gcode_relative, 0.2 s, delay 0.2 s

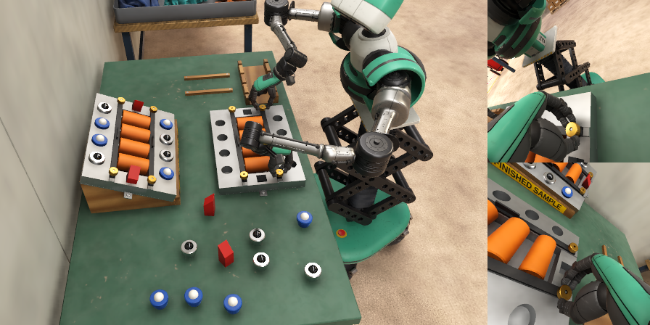R 433 -8 53, 1 0 -100, 99 -16 1, 20, tips 15 29 124, 24 65 126, 7 65 125, -10 42 56, -22 42 51. L 433 334 54, 1 -1 -100, 85 52 0, 21, tips 15 -30 124, 23 -67 125, 6 -66 125, -10 -42 56, -22 -42 51. Base. Camera 657 1311 1061, -8 -71 -70, -99 12 0

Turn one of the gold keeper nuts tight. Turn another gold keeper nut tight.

T1 G91 G1 X0.3 Y-0.7 Z1.5 A-0.2 B0.4 C22.3 S26.0
T1 M100 (thumb) -0.3 -1.8 0.1
T1 M100 (index) 0.1 2.5 0.1
T1 M100 (middle) 0.0 1.5 0.1
T2 G91 G1 X-0.7 Y0.9 Z1.4 A-0.1 B-0.1 C22.0 S23.7
